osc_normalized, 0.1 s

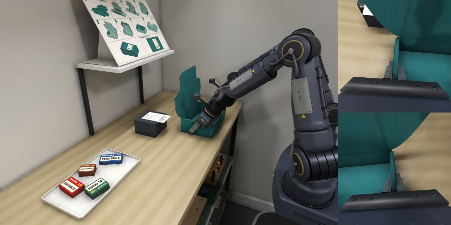R 573 -110 27, 56 8 -83, 14 -99 0, 9. L 538 113 25, 58 8 -81, 14 -99 0, 9. Base. Camera 108 912 528, 52 -74 -42, -82 -57 -1

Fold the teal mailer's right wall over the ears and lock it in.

[-0.001, 0.000, -0.012, 0.000, 0.000, 0.000, 0.57, 0.000, 0.000, 0.000, 0.000, 0.000, 0.000, 0.87, 0.000, 0.000, 0.000]
